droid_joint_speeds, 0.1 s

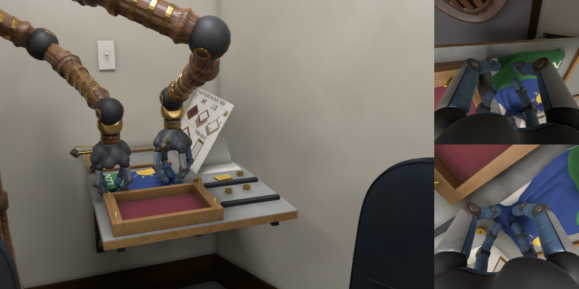R joints 81 72 -130 109 55 -62 -8, 460 -436 36, 0 0 -100, 62 78 0, 40, tips 0 -30 179, 30 0 179, 0 30 179, -30 0 179. L joints -28 63 -112 83 58 -82 24, 314 -273 36, 22 16 -96, 13 97 19, 40, tips 0 30 179, 30 0 179, 0 -30 179, -30 0 179. Torso joints 504. Base. Camera -886 -980 587, 92 26 -29, 28 -96 1

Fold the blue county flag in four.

[0.03, 0.06, 0.03, 0.09, 0.03, -0.04, 0.01, 0.79, 0.000, 0.000, 0.000, 0.000, 0.000, 0.000, 0.000, 0.000, 0.000, 0.000, 0.000, 0.000, 0.02, 0.04, 0.03, 0.11, 0.02, -0.08, 0.04, 0.80, 0.000, 0.000, 0.000, 0.000, 0.000, 0.000, 0.000, 0.000, 0.000, 0.000, 0.000, 0.000, 0.003, 0.000, 0.000, 0.00]
